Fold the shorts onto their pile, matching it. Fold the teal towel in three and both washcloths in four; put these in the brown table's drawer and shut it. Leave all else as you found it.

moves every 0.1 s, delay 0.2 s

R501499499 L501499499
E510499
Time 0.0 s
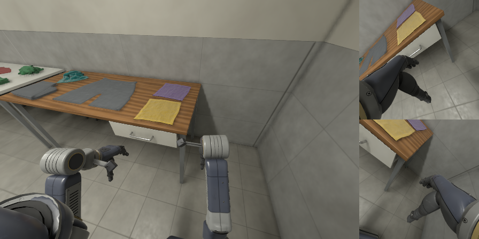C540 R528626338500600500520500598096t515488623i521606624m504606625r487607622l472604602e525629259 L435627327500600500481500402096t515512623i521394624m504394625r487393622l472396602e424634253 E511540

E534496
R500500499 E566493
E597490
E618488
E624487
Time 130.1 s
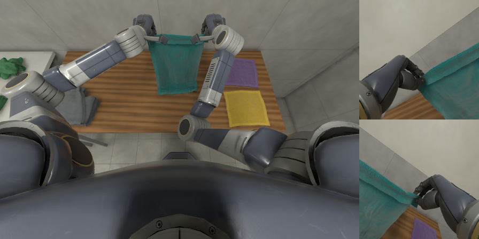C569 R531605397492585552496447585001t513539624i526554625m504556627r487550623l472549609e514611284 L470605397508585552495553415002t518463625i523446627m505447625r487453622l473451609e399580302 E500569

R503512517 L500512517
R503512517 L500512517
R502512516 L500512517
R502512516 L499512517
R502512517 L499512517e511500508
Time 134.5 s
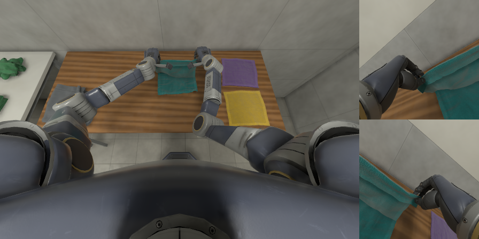C569 R528653409489589544489455589001t513538624i526553625m504556627r487550623l472549609e527616288 L469648401505589545502545411002t518463625i523447627m505447625r487453622l473451609e412601299 E500569

R502514483498500500500 L500516483498501500500e498507492
R502514483498500500500 L500516482498500500500e497506492
R501515484498500500500 L500516482498500500500e499507492
R501515484498500500500 L500516483497500500500e500507491
R502515484497500500500 L500515483497500501500
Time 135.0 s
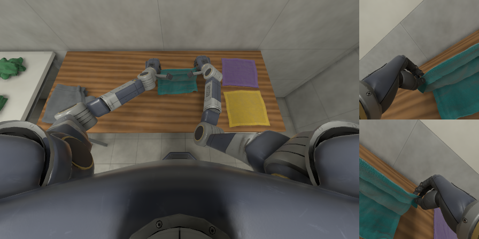C569 R529661400490591540489459590001t513538624i526553625m504556627r487550623l472549609e528621280 L469658392505591542502542409002t518463625i523447627m505447625r487453622l473451609e411607293 E500569

R502515484497500500500 L500516483497500501500
R501515484498500500500 L500516483497500500500
R501514484498500500500 L500516483498500500500
R502515484497500499500e499503491 L500516482498500500500
R502515484497500499500 L500515483497500500500
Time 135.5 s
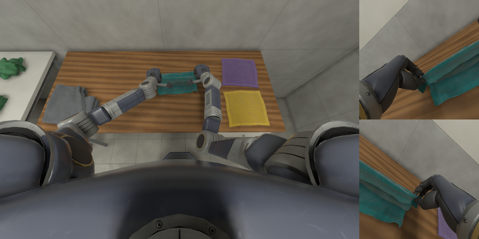C569 R528670392490593536488463592001t513538624i526553625m504556627r487550623l472549609e530625274 L469667383505593537502537407002t518464625i523447627m505447625r487453622l473451609e411612287 E500569

R501515484497500500500 L500515483497500500500
R501515484 L500516483497500500500e499503492
R502515484498501500500 L500516483
R502515484497500499500 L500516483497500500500
R501515484497500499500 L500516483496500501500
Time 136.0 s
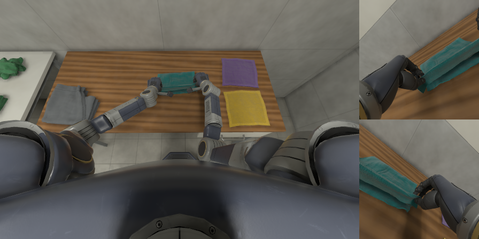C569 R529678384491594532488467594001t513538624i526553625m504556627r487550623l472549609e532627267 L469676374505594533502533406002t518464625i523447627m505447625r487453622l473451609e411616280 E500569

R501515484496500500500 L499516483496500501500
R501515485496500500500i494485493 L499516483496500500500
R501515484496500499500 L499516483496500500500
R501515484496500500500i495484493 L499516483497500500500e499501495
R501513485497500500500 L499514484497500500500e499501497
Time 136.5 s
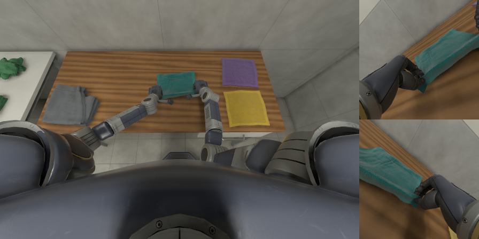C569 R529687375492596526488473596001t513539624i523554625m504556627r487549623l472549609e534629262 L469686365505596526502526404002t518464625i523447626m505448625r487453622l473451609e412619274 E500569

R502511487497500500500 L499512487497500500500e500501496
R501508490498500500500i501482492 L499510490497500500500e501501497
R501507492498501500500 L499507492
L499503495499500501500
R500501498i492485493
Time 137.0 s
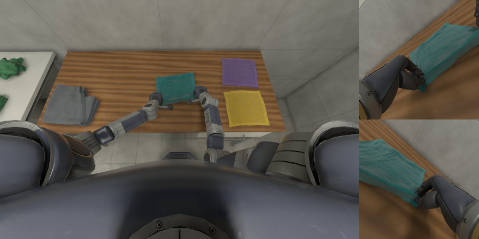C569 R529693369492597521488478597000t516539624i525554625m504555627r487549623l472549609e537630258 L469693358505597522502522402002t518464625i523447626m505448625r487453622l473451609e412620271 E500569

hold
L500500499
Ri498481492
hold
R501500499 L500500499499500500500
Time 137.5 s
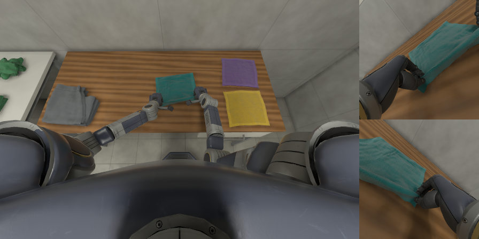C569 R529694368492598520488479597000t516540624i520556626m504553626r487547622l472549609e537630258 L469693357505598521502521402002t518464625i523447626m505448625r487453622l473451609e413620271 E500569

R501502499498500499500 L500502500497499500500
R501504500496500498500 L500504501496498501500
R500506501495501497500 L500506501495497502500
R501506501494501497500 L500508501493496502500
R501507500493501497500 L500508501493495502500
R501506500494501497500 L501507500494496502500
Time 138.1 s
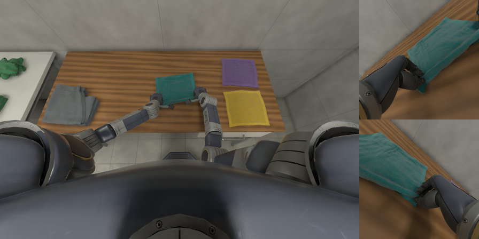C569 R529696369495599515488484598000t516540624i520556626m504553626r487547622l472549609e534629261 L469695358503599516504516401002t518464625i523447626m505448625r487453622l473451609e414620274 E500569

R501504500496501498500 L501506499495498502500
R501502500498501499500 L500505499497498501500
R501502499499500499500
L500501499
hold
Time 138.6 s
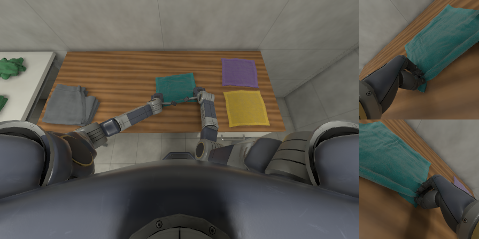C569 R529699369499600506490494599000t516540624i520556626m504553626r487547622l472549609e529627266 L469699358500600506510506401002t518464625i523447626m505447626r487453622l473451609e417619280 E500569

hold
R501500498t503528486i499483493m501491496r500502500l499502501 L500501498t501467485i497519492m500508496r500499500l499499500
R501500496t500509495i500499498m500505499r500509501l497512503 L500501496t499484494i498504498m499496499r500492500l498492502
R501501495t499480501i501515500m500524501r498531502l497528502 L500501495t498510500i499483501m499479501r499476501l497478502
R501501495t498467501i501526500m500529500r498533500l501533500 L499501495t498525500i500476500m500474500r499467501l500470500
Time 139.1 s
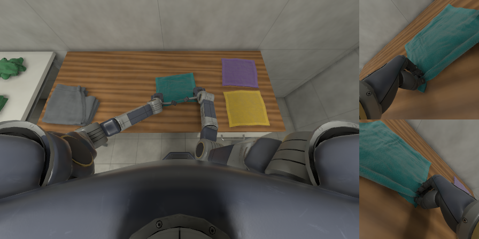C569 R529699369500600506489494599000t516540624i520556626m504553626r487548622l472550610e529627266 L470699358500600505511505401002t517464625i521447626m504447626r487452622l472450609e418619280 E500569

R501500495t498463501i501526500m500525500r501525499l503526498 L500501496t498530500i500473498m501478499r500475500
R500500495t499469498i500519499m500519498 L501500496t498527498i500478496r501488499
R500501495t500478497i500508499m500509499r502507499l502506498 L502501495t499518497i500490498r501495499l501493499
R500501495t500485497i500502500m500503500 L502501495t499512498i500499500m500499500r501498499
R500500495t500496499i500498500r500501499l500501499 L502500495
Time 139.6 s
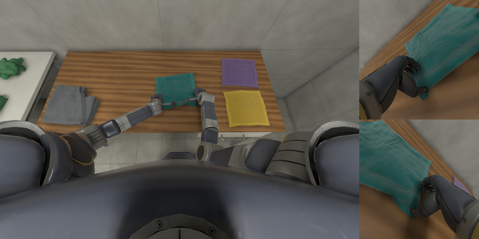C569 R529699367500600506490494599067t515504624i521586625m504586625r488582622l472586610e530627264 L469699356500600505511505401057t515490624i521417624m504419625r487420622l472419610e417620278 E500569

R501500495t500517502i500492500m500495500r500496500l499497499 L501500496t500502501i500503501r500502500l501502500
R500500495t501533500i500487499m500493499 L501500496t501483501i500508500m500504500r500504500l500505500
R500499495t502539498i500484499m500491499 L501500496t502469499i500514499m500507499r500504500
R501501496t502528496m500492499r500495500l500497499 L501500496t502464495i500517497m500509498r500504500l500503500
R501501497t499483501i500512501m500506501r500505500l501504500 L500500497i500514498m500510499r500507500l500507500
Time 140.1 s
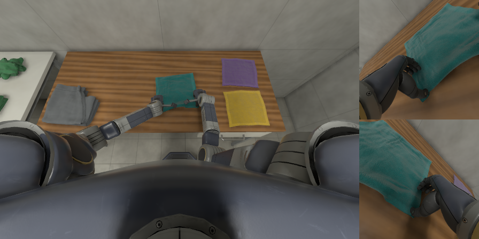C569 R529699364500600505489495599049t515516624i521577625m504582625r488582622l472583610e532628262 L470699354500600505511505401055t515490624i521422625m504420625r488421622l472420610e417620277 E500569

R500500496t498474503i500516501 L501500497t500492498m500510499r500511500l500511500
R500499495t498474502 L501499496t499504502i500503501m500508501r500512500l500512500
R501500494t500484500 L501499496t499509503r500510500l500509500
R501501495t500489499l500502500e498500498 L501499496t499508503m500503501r500507500l501507500
R501501495 L501499496i500500501r500505500l500505500
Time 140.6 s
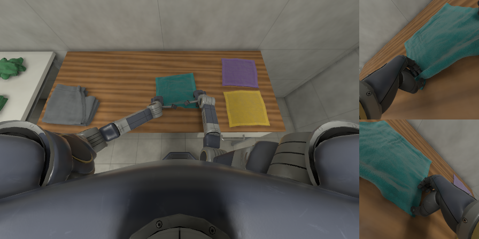C569 R530699363500600506489494599062t514510624i521586626m504586626r488586622l473587609e533629259 L470699353500600505511505401013t516464621i521437624m504434624r488434622l472432610e417621275 E500569

R500501495l499502500 L500500497t500504501m500502500r500504500e498498503
Rt501497500 L500500498t500503501l500503500e498498504
R501500498t501499500 Lr500502500e500499502
Lt500503501
Rt501500501 Lm500501500r500501500
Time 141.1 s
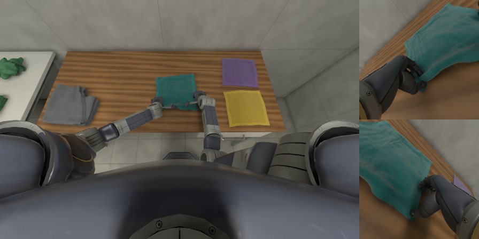C569 R530699361500600506489494599069t515503624i521586626m504587626r488587622l472590609e533629257 L470699351500600506511506401019t515471623i521437625m505437625r488441622l472439610e416620275 E500569

Rt500501501
L500500498t500506501i500495501m499495501r500494501l499495501
Rt500502500 L500500497t500513501i500486501m499486501r500487501l500486501
L501500497t500517501i500481501m500483501r500476500l500478500
Rt500503500 L501500497t500516500i500484500m500486500l500482499
Lt500514500m500490500l501487498
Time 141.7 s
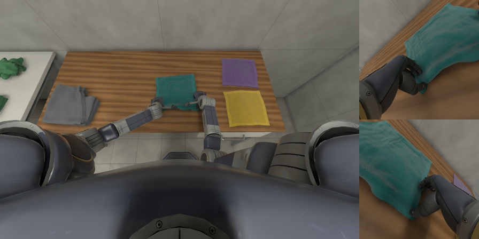C569 R530699361500600505489495599067t515504625i521586626m504587626r488587622l472589609e533629258 L470699351500600506511506401033t515477624i521429626m504429626r488434623l472431611e416620275 E500569

Rt500504500 L501501497t500511499r500495499
L501501496t500509500
hold
Rt500504500 L500501497
L500501497t500502500
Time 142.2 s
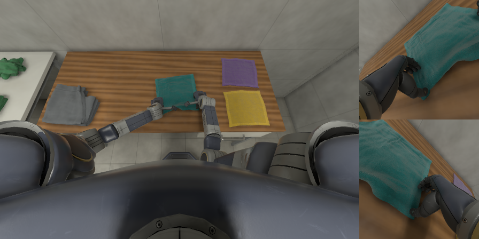C569 R530699361500600505489495599066t515506624i521586626m504587626r488587622l472589609e533629258 L470699350500600505511505401061t515492624i521417626m504417626r487417622l473414609e416621274 E500569

L501501496t500496500i500501499m500502499r500505500l500505500
Lt500488499i500504499m500503499
L501501497t500482499i500508499m500505499r500505500l500505500
L500501497t500487499i500506500m500504500r500504500l500503500
Lt500494500m500505500r500505500l500505500
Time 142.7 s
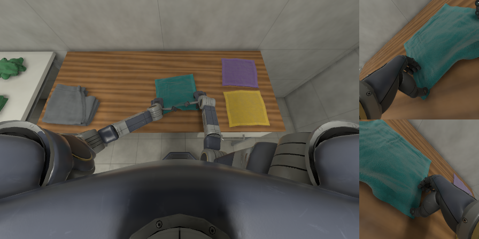C569 R530699361500600505489495599064t515507624i521586626m504587626r488587622l472589609e533629258 L470699349500600505511505401054t515487624i521419625m504419625r487420622l473419609e415621274 E500569

Li500503500m500505500r500507500l500506500
Lt500501500i500502500l500506500
Lm500503500r500505500l500504500
R500499500r500498500l500497500 L501499500t500502500
R501493500t500506500i500498500m500498500r500495500l500494500 L501492500t500504501i500497501m500498501r500498500l500498501
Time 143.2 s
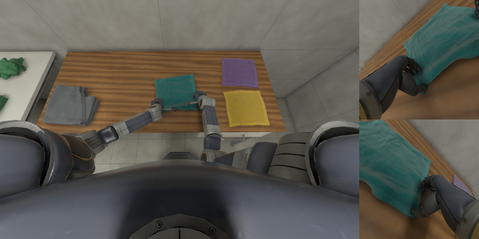C569 R530699361500600505489495599064t515507624i521586626m504587626r488587622l472589609e533629258 L470699349500600505511505401038t515478623i521426625m504426625r488428622l473426609e415621273 E500569

R501486501t500510500i500495500m500497500 L500485501t500509501i500492500m500492500r500489500l500493501
R501484504500499501500t500499500i500499500m500499500r500501500l500502500 L500484503500500500500t500512501i500490500m500489500r500485500l500486500
R500485506499498501500i500501500 L500486506499500499500i500492500m500491500r500487500
R499489510499498502500 L499489511499500498500r500493500
R498494515499497502500 L499493517499499498500l500497500
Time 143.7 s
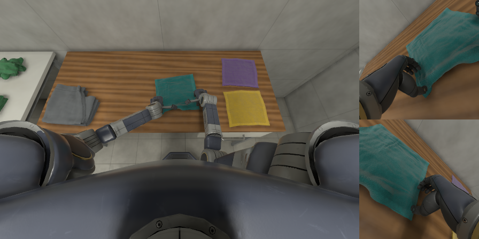C569 R530694362499600505488495599057t515513625i521583626m504585626r488584622l472586610e533629257 L470693350500600505511505401056t515488624i521417625m504418625r487418622l472417610e414620273 E500569

R496496521498497502500 L499496523499499498500
R495497524498497502500 L499497527500499497500e503492522
R494497525499497502500 L499498527500499497500
R493497524500497502500 L498498526
R494498519500498502500 L498498522500500499500
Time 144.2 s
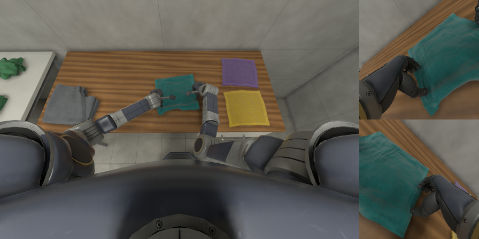C569 R528691373495600501483498599062t515508624i521585626m504585626r488586622l472588610e528625270 L470691362505600503512503401062t515492624i521415626m504415625r487414622l472412609e414617281 E500569

R496499514500499501500 L499498517500500499500
R498499507500499500500 L500498508
hold
hold
L500500499
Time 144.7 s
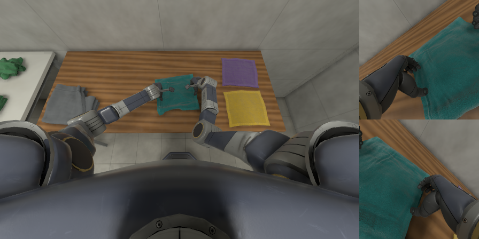C569 R525690381493600500480498598062t515508624i521585626m504585626r488586622l472588610e527620281 L469690371506600503513502401062t515492624i521415626m504415625r487414622l472412610e417613289 E500569

R501499499
R501500497 L501500497
R501500492 L502500492
R502501486 L502501486e497502494
R502502482 L502501482
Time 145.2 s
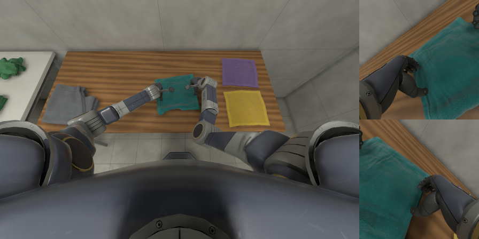C569 R525690380493600500480498598062t515508624i521585626m504585626r488586622l472588610e527620281 L469690370506600503513502401062t515492624i521415626m504415625r487414622l472412610e417614289 E500569

R502502483 L502502483
R502501487e499503490 L502502488
R501501492 L502501493
L501500497
hold
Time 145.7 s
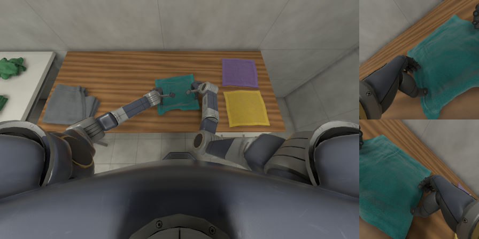C569 R526691373493600501480498598062t515508624i521585626m504585626r488586622l472588610e527624273 L470691363506600503513502401062t515492624i521415626m504415625r487414622l472412610e415616284 E500569

L500499499
hold
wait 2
R500499498
hold
hold
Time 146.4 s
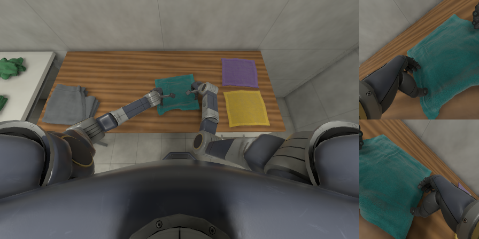C569 R526692373493600501480498598062t515508624i521585626m504585626r488586622l472588610e527624273 L470692363506600503513502401062t515492624i521415626m504415625r487414622l472412610e415616283 E500569

hold
R501499493t500509500i500492500m500491500r500492500l500493500 L501499493t500491500i500508500m500508500r500508500l500507500
R502500486t500512500i500489500m500488500r500488500l500489500 L502500487t500488500i500511500m500512500r500512500l500511500
R502500479t500512500i500489500m500489500r500489500l500490499 L504500481t500488500i500511500m500511500r500512500
R502500476t500504499i500498499m500499499 L505500478t500493499i500503499m500502499r500506500l500505499
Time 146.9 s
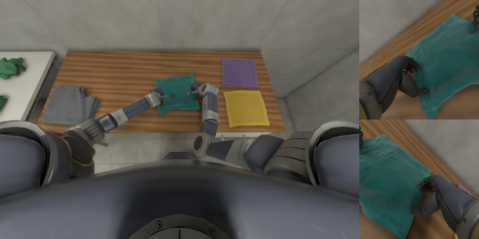C569 R526692371493600500480498598054t515512625i521582626m504581626r488582622l472584610e528625271 L470692361506600503513502401055t515488625i521419626m504419625r487418622l473416610e415617282 E500569

R502500478t501514498i500493499m500496499l500498500 L504500480500500500500t500499500i500503500m500502500l500500499e497503489
R502501481t500500499i500498500m500499500l500499500 L503500483t500496499i500504499m500502499r500501500l500502500
R502502485t501510498i500492499m500495499 L502501486t501485496i500511498m500506499
R502502488500501500500t499495501i500501500m500500501 L502502488t500497500i500502500m500501500
R501501490 L502503491t500504501i500497501
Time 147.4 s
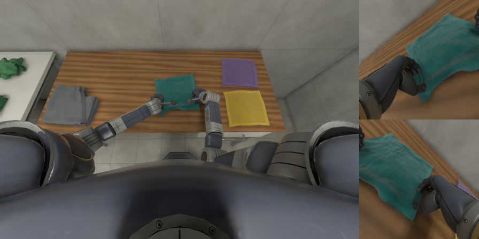C569 R527692360493600501480498598032t515525623i521571625m504573625r488574622l472576609e534629259 L472692352507600503513502401036t515478624i521428625m504427625r487427622l472424609e414619275 E500569

R501502493m500501501 L502502494t499509502
R501504496 L501504496
R500506498t500499500 L500506498
R500507499 L500507499
R500506499 L500506499500501500500
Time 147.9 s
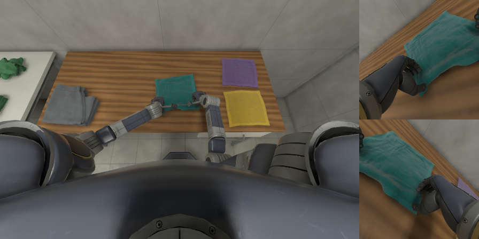C569 R528694357493600501481498598036t515522624i521572625m504573626r488574622l472575609e538631254 L473694348507600503513502401036t515479624i521428625m504428625r487427622l472425609e414621272 E500569

R500503499 L500503499
L500500499500500500500
hold
hold
hold
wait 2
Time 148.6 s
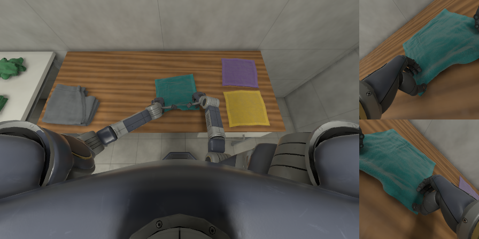C569 R528696356493600501481498598036t515521624i521572625m504573626r488574622l472575609e538631255 L473696348507600502512502401037t515479624i521427625m504428625r487427622l472425609e415621271 E500569

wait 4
R500502499 L500502499
R500504499 L500504499
R500506499 L501506499
R500507499 L501507499
R500505499 L501505499
R501503498 L500503499
R501503499 L500503499
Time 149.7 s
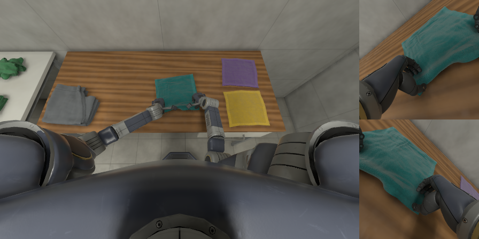C569 R527699357493600501481498598036t515521624i521572625m504572626r488574622l472575609e537630255 L473699348507600503512502401037t515479624i521427625m504428625r487427622l472425609e416622271 E500569

hold
Lt501500501m500500501
Rm500501500
Rt500504501i500497501m500496500r500495500l500495500 Lt501496501i500505500m500503501r500505500l500504500
Rt500504500m500495500 Lt500495500m500505500
Rt500505500i500496500r500495500l500495500 Lt500494500i500506500m500505500r500505500l500505500
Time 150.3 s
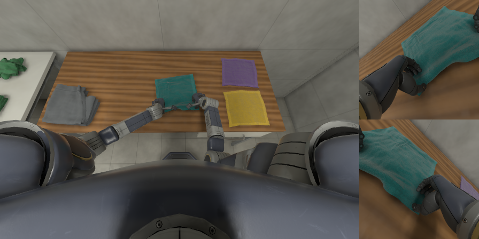C569 R527699357493600501481498598036t515521624i521572625m504572625r488574622l472575609e537630257 L473699349507600503512502401036t515479624i521427625m504428625r487427622l472425609e416622272 E500569

Rt500506500i500494500m500495500r500495500l500495500 Lt500494500i500506500m500506500r500506500l500505500
Ri500494500m500495500r500495500l500495500 Lt500494500i500506500m500505500r500505500l500505500
Rt500505500i500495500m500495500r500495500l500495500 Lt500494500i500506500m500505500r500506500l500505500
Rt500506500i500494500m500495500r500495500l500495500 Lt500494500i500506500m500505500r500506500l500506500
Rt500507500i500494500m500495500r500495500l500495500 Lt500494500i500506500m500505500r500506500l500506500
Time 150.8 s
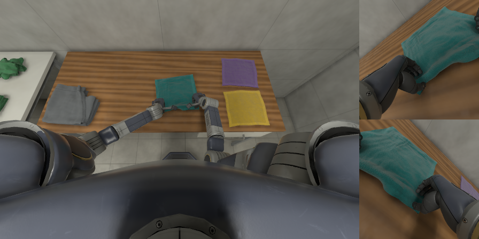C569 R527699357493600501481498598026t515525625i521566626m504566625r488566622l472567609e537630257 L473699349507600502512502401024t515474625i521435626m504435625r487435622l472432609e416622272 E500569

Ri500494500m500495500r500495500l500495500 Lt500494499i500507499m500505500r500506500l500506500
Rt500507499i500493499m500495500r500494500l501495500 Lt500494499i500507499m500505500r500506500l500506500
Rt500507499i500493499m500495500r500494500l501495500 Lt500494499i500507499m500505500r500506500l501506500
Rt500507499i500494499m500495500r500494500l500495500 Lt500495500i500505500m500505500r500506500l501506500
Rt500506500i500495500m500495500r500494500l500495500 Lt501500500i500506500m500505500r500506499l501506500
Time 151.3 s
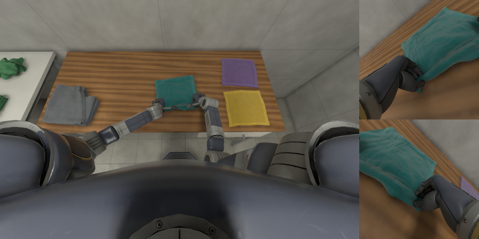C569 R527699357493600501481498598012t515531625i521558626m504559625r488558622l472560609e537630257 L473699349507600503512502401009t515467624i521444625m504442625r487444622l472441610e416622272 E500569

Rt500506500i500495500m500495500r500494500l500495500 Li500506499m500505500r500506499l500506500
Rt500502499i500494499m500495500r500494499l500495500 Lt500500499i500507498m500505500
Ri500494498m500494500l500495500 Lm500506500
R501503497t500504499i500496499m500498500 Lt500496499i500503499m500501499
Rt501519495i499492497m500497498r500499500 Lt501484496i499508497m501502498
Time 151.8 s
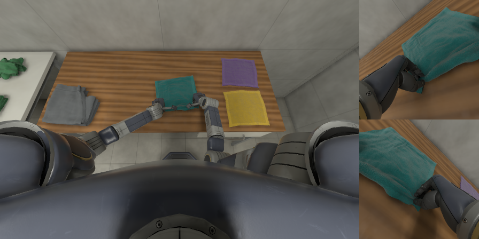C569 R527699357493600501481498598004t515534626i521552626m504553626r488549622l472552609e537630257 L473699349507600503512502401005t515468625i521448626m504448626r487452622l472450610e416622272 E500569

Rt503530489i498486494m501495496 Lt503472490i498514494m501505496
Rt504538482i497481491m501491494 Lt504465485i497519492m501508496
Rm501491495
Rt504535483i498480491 Lt504467485i497520491m500509496
Lt504466485i497520491m500510496
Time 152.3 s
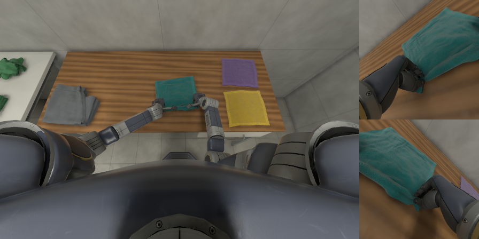C569 R527699357493600501481498598000t515537625i521551626m504552625r488547622l472549609e537630256 L473699349507600503512502401002t515466624i522449626m504449625r487453621l472451610e416622272 E500569

Lt504465484
hold
Li498521490
hold
hold
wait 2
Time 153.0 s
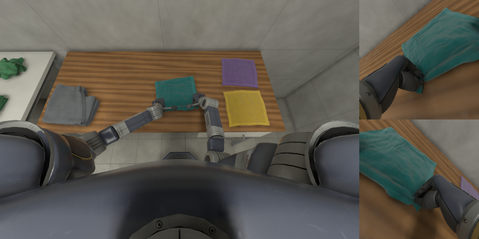C569 R527699357493600501481498598000t515538625i521552626m504551625r488547621l472549609e537630256 L473699349507600503512502401001t514466624i521449626m502451625r487453621l472451610e416622272 E500569

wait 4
R501497502501500501500 L498498502501500500500
R500490505502500501500 L497491505503500501500
R499482509504500501500 L497482509505499501500e495497503
R498476512505500501500e494498502 L498476512505499501500t505465484e494495505
R498475513506500501500e492497504 L498475513506500501500e495495505
R498476514506500501500 L498476514506501500500e496496505
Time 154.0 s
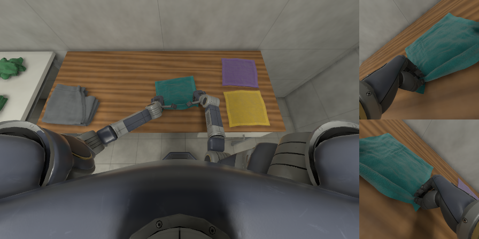C569 R527693360492600505481493598000t515538625i521552626m504551625r488547621l472549609e537630256 L472693352506600508513507401000t514465624i521449626m502451625r487453621l472451610e415621272 E500569

R498477516506500501500 L497477517506500500500e497496506
R497478517506500501500 L497478518506500501500m503510495
R497479518506500501500 L498479518506500501500
R498479519505500501500 L497480518505500501500
R497479519505500501500 L497480518505500501500
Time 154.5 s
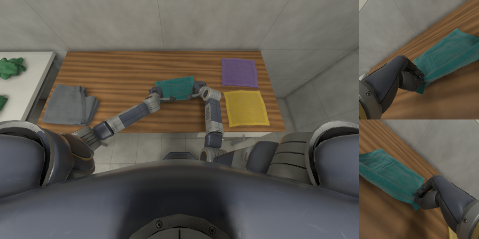C569 R525681370490598516481482597000t515538625i521552626m504551625r488547621l472549609e533629259 L470681362505598518512518402000t515465624i521449626m505450626r487453621l472451610e413619275 E500569

R497480519506500501500 L497480519506500501500
R497480519506500501500 L497480519506500500500e498494512
R497480519506500501500 L497480520506500500500e498493513
R497480519506500501500 L497479520506500501500e500493512
R497480519506500501500 L497480519506500501500e500493511
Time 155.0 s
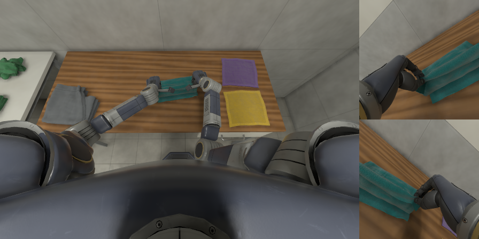C569 R524669381488596526481472594000t515538625i521552626m504552625r488547621l472549609e529626266 L469669373504596528512528405000t515464624i521449626m508450626r487453621l472451610e412616280 E500569

R498480519505500501500 L498480519506500500500
R498480520505500502500 L497479520505500500500
R496480521505500501500 L497480521505500501500
R497480522505500501500 L496481522505500501500
R497480522505500501500 L497480522505500501500
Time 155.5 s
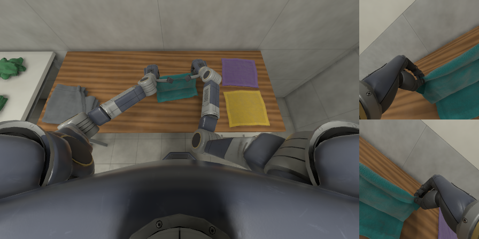C569 R522658393486592536482462591000t515538625i521552626m504552625r488547621l472549609e526623274 L467658385503593538511537408000t515464624i521449626m508450626r487453621l472451610e411612286 E500569

R497480522505501501500 L497479522505500501500e501488516
R497479520505500501500 L497479519505500500500e500488515
R498478517505500501500 L497479517505499500500
R499477513505500501500 L498478514505500501500
R498477510504500501500e495491511 L499477510505500501500
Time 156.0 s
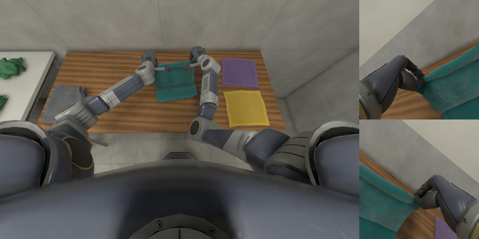C569 R520647406484589544483454587000t515538625i521552626m504552625r488547621l472549609e524617284 L465647398502589546511545412000t515464624i521449626m508450626r487453621l472451610e412607293 E500569

R499478506503500501500e494491509 L499477506504500500500
R499479503502500500500 L499478503
R500482501502500500500 L500482502501500500500
R500486500 L501487500
R501492499 L501492499
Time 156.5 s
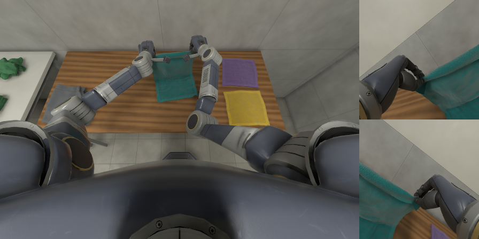C569 R519635411484586549483449584000t515538625i521552626m504552625r488547621l472549609e521613288 L464635403501586551511551415000t516464624i521449626m508450626r487453621l472451610e411603296 E500569

R501497499
hold
hold
hold
hold
